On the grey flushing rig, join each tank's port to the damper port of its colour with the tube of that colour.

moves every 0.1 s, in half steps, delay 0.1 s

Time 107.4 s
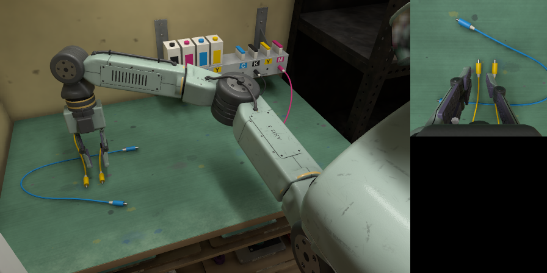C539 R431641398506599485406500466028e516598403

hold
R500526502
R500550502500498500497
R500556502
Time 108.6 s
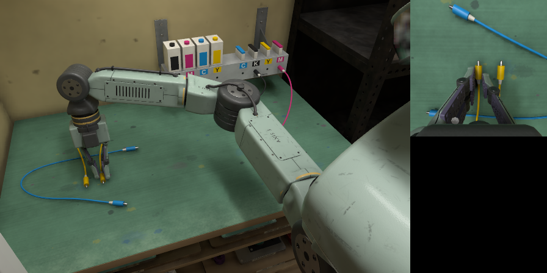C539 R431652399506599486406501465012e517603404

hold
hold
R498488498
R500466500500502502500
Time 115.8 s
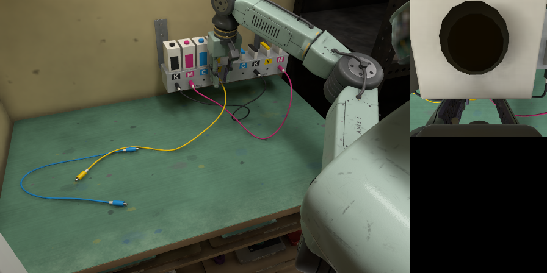C539 R510622470495599514594500533026e578587404

R502474472500498500503e512480490
R485464448502486498500e516474484
R463462428506472498500e512476486
R439474421514460500500e512486490
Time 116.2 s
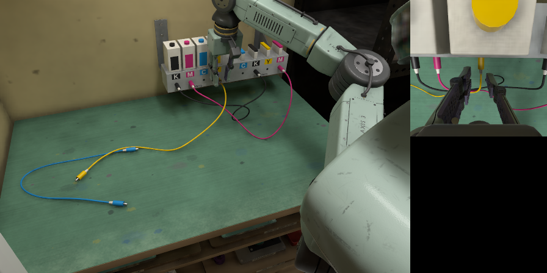C539 R508617462495599515592499540029e581583402

R425488427524452502500e510494494
R421498437530446502500e508502498
R421504445532446502500e504508502
R421506449532444502500e498508504
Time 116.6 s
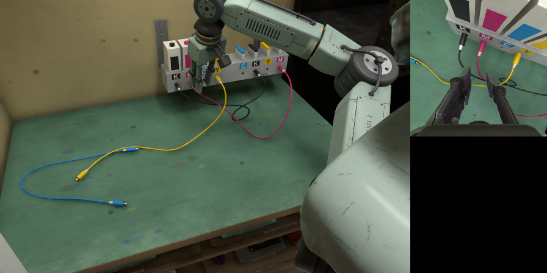C539 R490615446485594532569487571029e582583401

R421508449530442500500e492508506
R421508449526442496500e480508510
R419510447522440490500e466506514
R421510449518440486500e454502513
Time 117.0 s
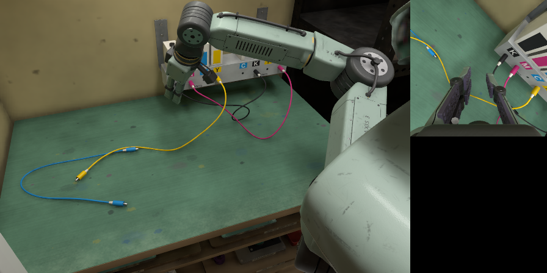C539 R476616437474587541539471587029e578584403

R421510447516438484500e446502513
R421510447514440484500e444500511
R421510447512440482500
R423510449506442478500
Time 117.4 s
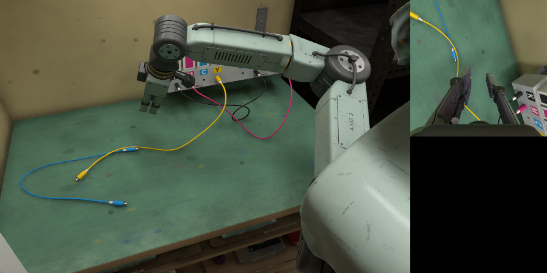C539 R458618426467587537494459591029e565583406

R423512447500440476500
R427514447490442474500e404506503
R431516449482444470500e394506495
R429518447476446470500e380514488
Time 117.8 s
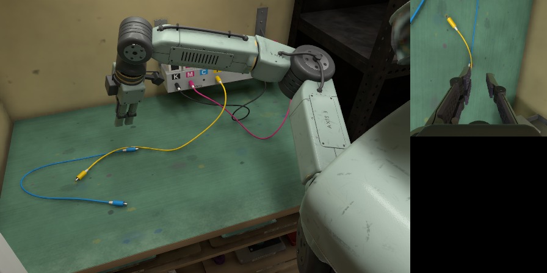C539 R442621416471593521450467580029e545585407

R427526447474446472500e374524482
R429534449474448476500e378530474
R431544449476450480500e378534466
R443560457484460488500e412540473
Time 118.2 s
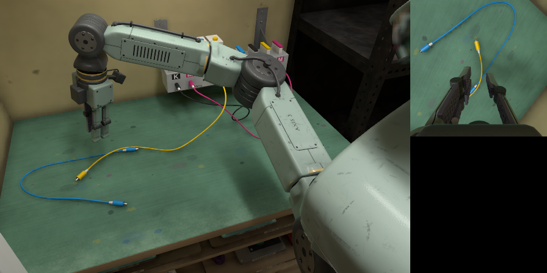C539 R427627405488599493418494557029e518591402

R458570471492474496500e448540485
R478558486498488500500
R492540496
R500518500500500502500
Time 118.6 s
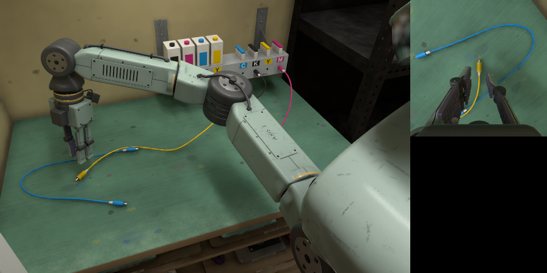C539 R419640400494599486410501543029e511598400

hold
hold
hold
R500526502
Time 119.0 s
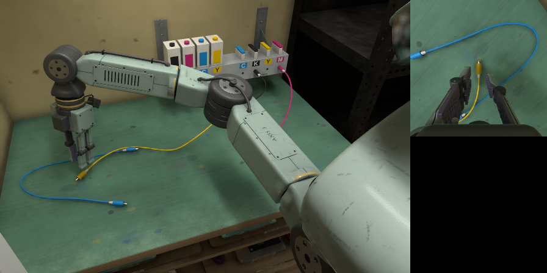C539 R419641400493599486410500543029e512598401

R500550502500500500496
R500556502
R500542502500500500494e502514504
R502526500
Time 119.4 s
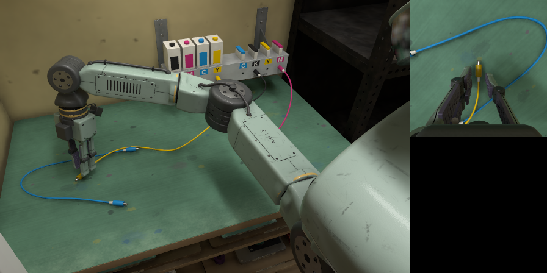C539 R419650400493599486410500543024e513603402

R500512500500500500478
R500508500
hold
hold
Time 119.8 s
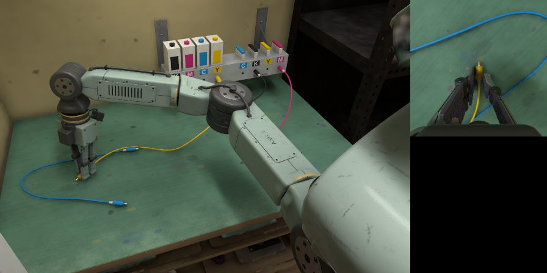C539 R420652400494599486410500543013e513603402

hold
hold
hold
hold
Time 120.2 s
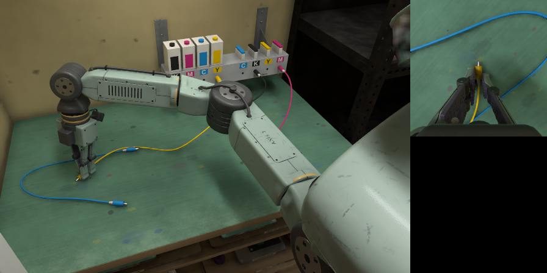C539 R420652400494599486410500543012e513603402

R498488502
R502466502502502500500
R518430508504512502500
R540408517508524504500e548446513
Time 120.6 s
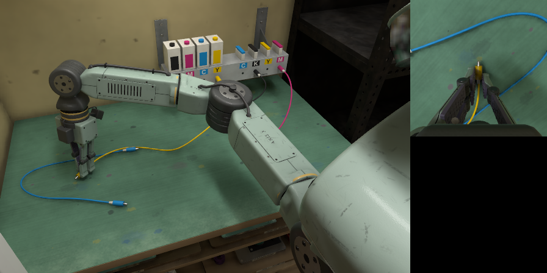C539 R420647400493599487410500544012e514600402

R566412529514534510500e588440525
R586430537520540516500
R597452541522544520500
R599464543522546522500e640468516
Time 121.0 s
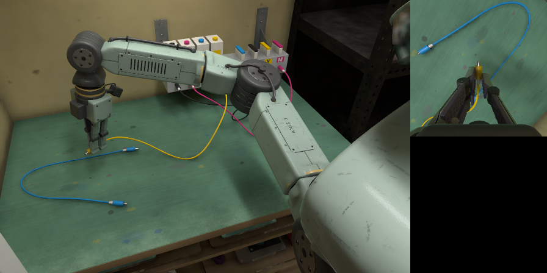C539 R435630407482598502425485565012e538590407

R601476543522548524500
R603482543520550524500
R607488545516552522500e630486486
R607488545512552520500
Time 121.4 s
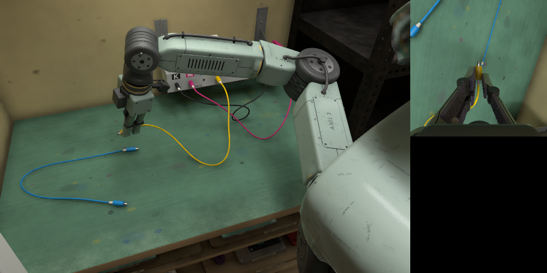C539 R457625415470592526457462582012e567586406

R611490545504554518500
R611490545496554516500e600506471
R609492545492554512500e588500467
R609492545492556510500e578500465
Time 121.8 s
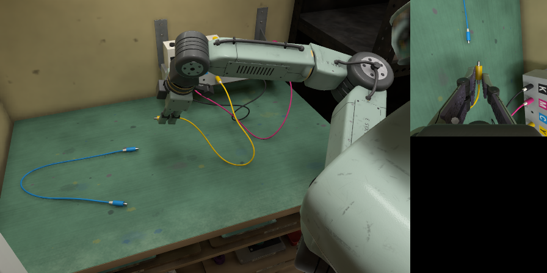C539 R480623424471587539496458590012e589586400

R613492545490556510500e576502461
R611492545490554510500e573504459
R611492545488556510500e565502459
R611492543484554508500e552502463
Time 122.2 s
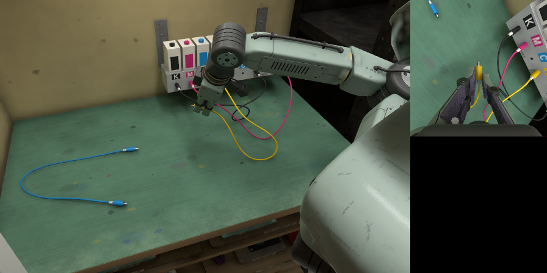C539 R504621433480588543535465587012e604587391

R611492543478552506500e542500467
R609492543474550504500e532500472
R609492545472550504500e524498478
R609494549472548504500e516498484
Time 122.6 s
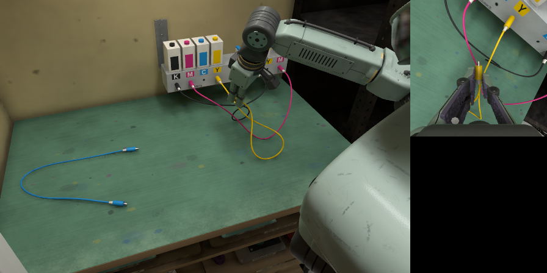C539 R527620442491594534567481572012e612588384

R605496559472546504500e508500492
R599498571476544506500e498500502
R585502589482542506500e484500516
R567508603488538504500e466502532
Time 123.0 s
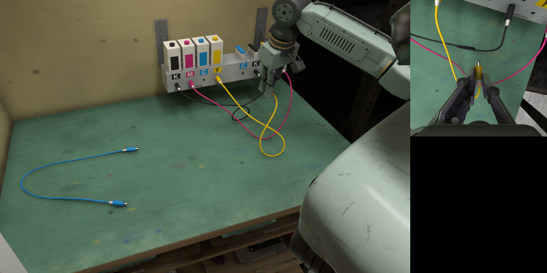C539 R549619455494598517588497548012e612588384

R531514604496524502500e449506543
R503516598500510500500e439506547
R487514572
R485508544504500498500
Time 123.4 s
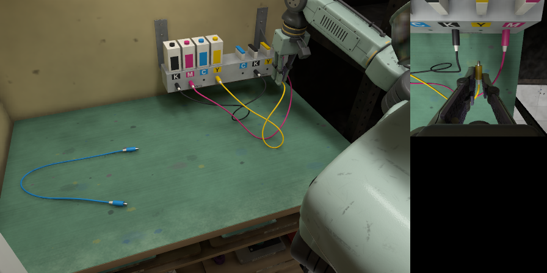C539 R555622476495599512594501534012e601589394

R490504522
R494500508
hold
hold
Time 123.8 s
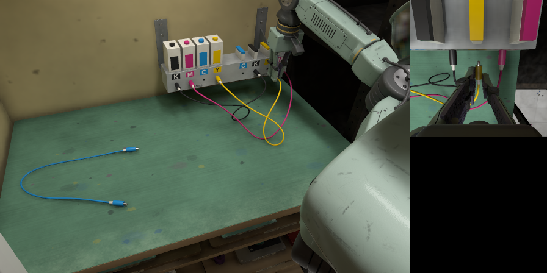C539 R554622479495599514594500534012e599589395

R494500510
R490500518
R490500520
R492500518500500500500
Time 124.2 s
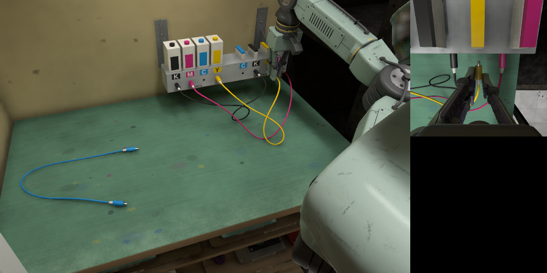C539 R553622481495599514594500534012e596590397

R494498516
R494500514
R494500516
R492500518
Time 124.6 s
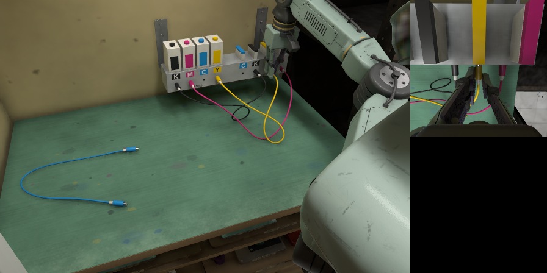C539 R552622484495599513594500534012e592590399

R494502516
hold
R500502502
R500502496
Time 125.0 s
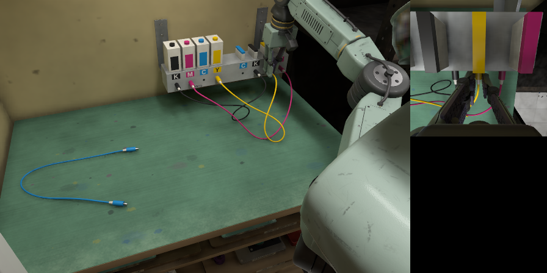C539 R551622485495599513594500534012e591590400

hold
R500500496
hold
hold
R502500496498498500514
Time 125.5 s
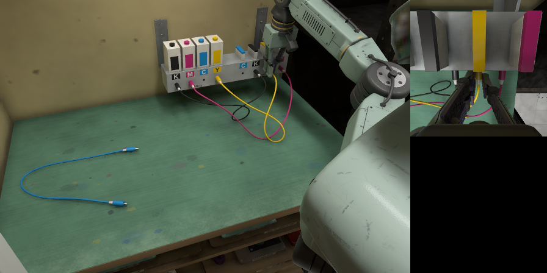C539 R551622485495599515594500534012e592590399

hold
hold
hold
hold
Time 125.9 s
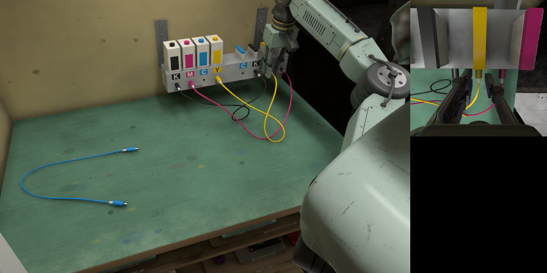C539 R552622485495599514594500535026e592590399

hold
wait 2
R502488488
R500474472500502500503e518480484
R479462448504512500500e528472476
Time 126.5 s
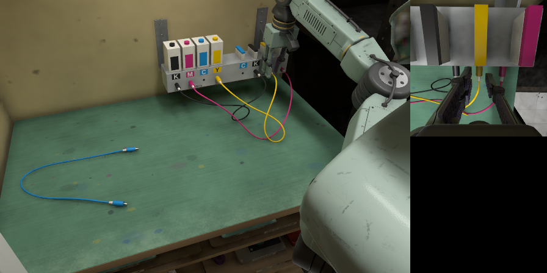C539 R552620482495599514594500534027e594588398

R449460427508522500500e532470470
R421474425516530504500e530476472
R403488433524538510500e522486480
R393500439528542518500e518492484
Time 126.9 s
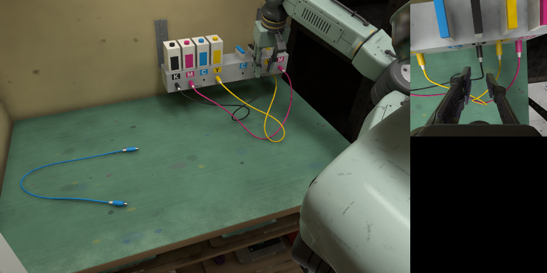C539 R536614468497596527599500514029e600583392

R395506447528542526500e512494490
R393508449524542534500e502498498
R393510451515542540500e492502506
R391510449505544540500e474504518
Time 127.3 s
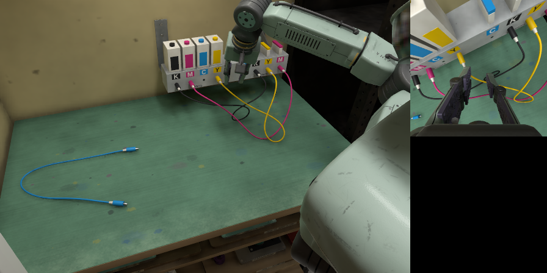C539 R514616457488588545597521485029e601582391

R391510449495544540500e460502525
R393510449488544538500e448500529
R393512449482544538500e440500531
R391512447476544532500e423516541
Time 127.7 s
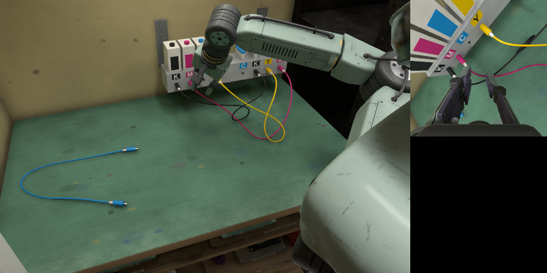C539 R491618447479587545577543454029e590582397

R395512447472544524500e405526547
R397514447466546510500e379510540
R401516449462546496500e362490526
R403518449460544483500e344484512
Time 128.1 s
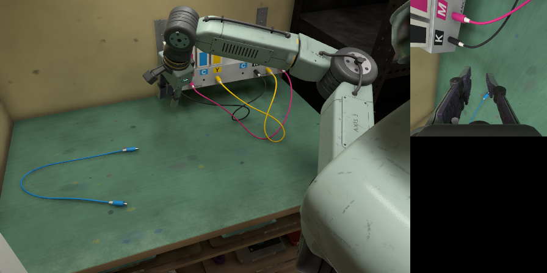C539 R470621436484594530553534422029e566584406

R405524449462542476500e332492500
R407534449468542470500e328492482
R409544451474540470500e334504470
R426558461486530478500
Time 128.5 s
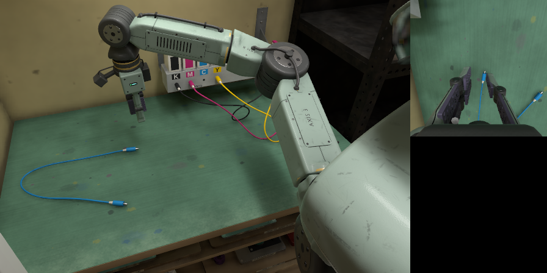C539 R447629425512599505527502404029e531583403

R448570473494520488500
R474562488
R490544496
R498520500
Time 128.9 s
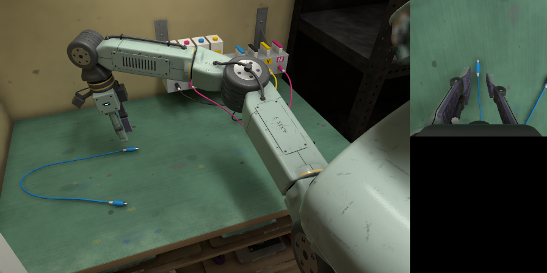C539 R442641422516599503521500402029e521589402

hold
R500500500
hold
R500504500
R502526502
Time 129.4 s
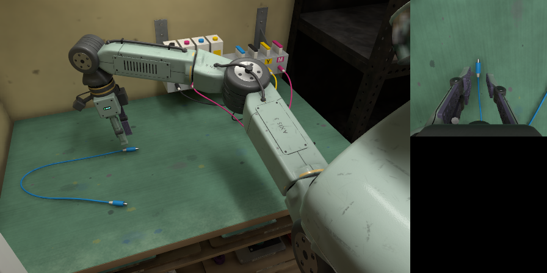C539 R442641422515599503521500402029e521590403

R502548502500502500496e504514506
R500552502e504518506
R500542500500500500494e502518506
R500526500
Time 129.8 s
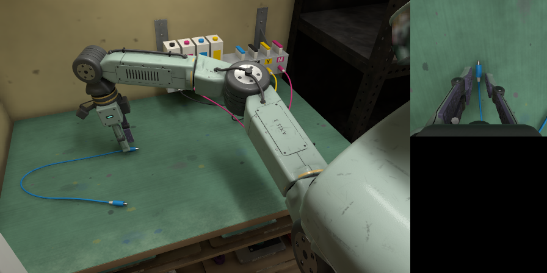C539 R443650423515599503520500402024e522594404

R500514500500500500478
R500506500
hold
hold
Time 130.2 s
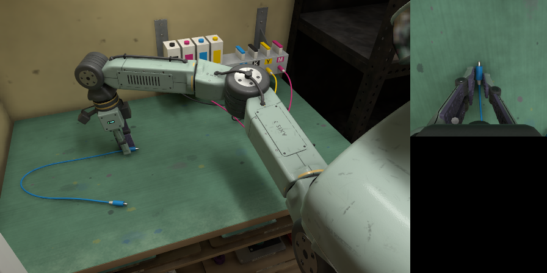C539 R443652423515599503520500402013e522594404

hold
hold
hold
hold
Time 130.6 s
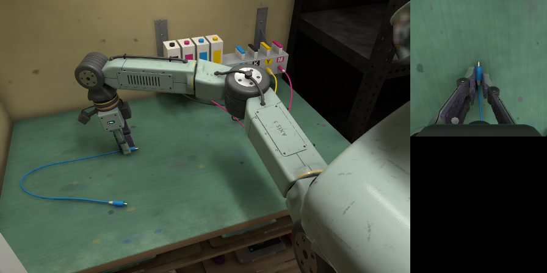C539 R443652423515599503520500402012e522594404

R500488498
R502464498500498500500
R518430502504488506500
R538410506508476514500e572448509
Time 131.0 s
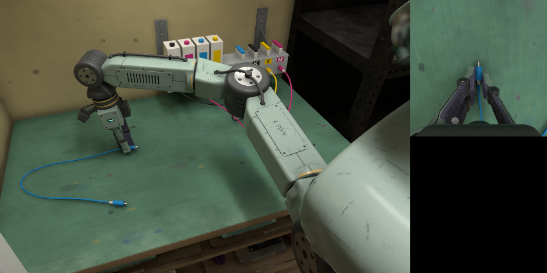C539 R443647423515599504522501402012e524591404

R564414513516468524500
R582428515522462532500
R594448517530458532500
R598460517534458526500e672492492
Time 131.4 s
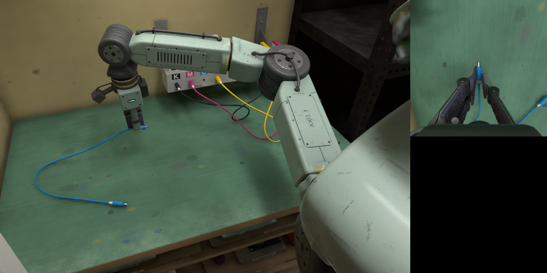C539 R457630425493598519543520412012e555583406

R604470515536456516500e662500478
R610476515536454506500e652510468
R610482517530456492500e626510462
R616486517524456478500e609506457
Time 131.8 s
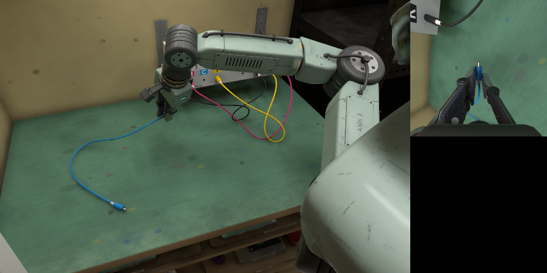C539 R479624428475589539565545439012e587584399

R616488515518456468500e591506457
R616488517516456464500e583504453
R614488519510456462500e571500453
R616488523507456460500e563502455
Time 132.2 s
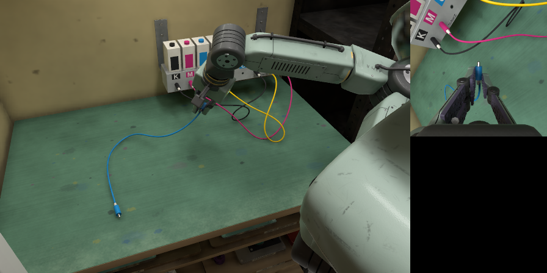C539 R503621431480588544589535470012e605585389

R614492531497456460500e548504463
R609494543486458462500e528504476
R599496561476458466500e508506496
R583500579472458472500e488510516
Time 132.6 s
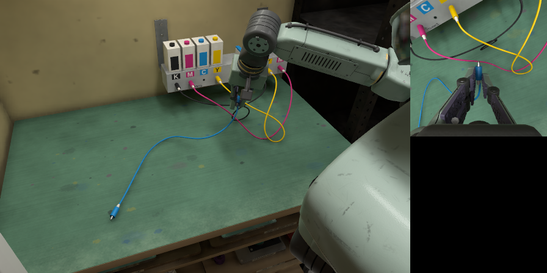C539 R527619438492593535600509500012e613587384

R553506599474458482500e462512538
R525510614476460488500e435512555
R495512610486470494500e423510559
R479514598494480496500e423504551
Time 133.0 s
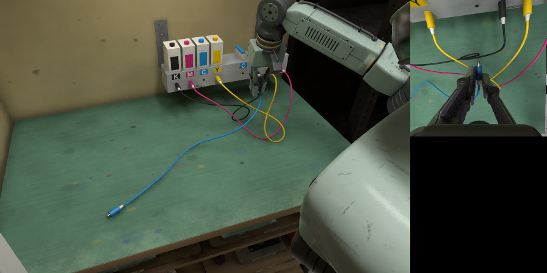C539 R537620458495599515596501528012e602589393

R477512572
R483508544
R490504522502500500500
hold
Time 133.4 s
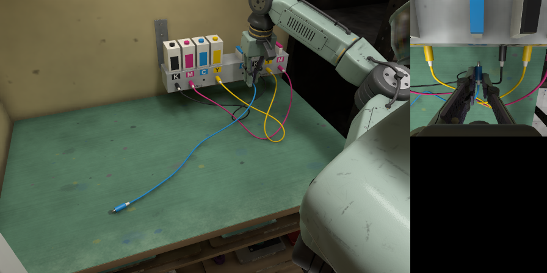C539 R534622471495599513594500534012e593590399

hold
hold
R494500510
R490500520498498500500
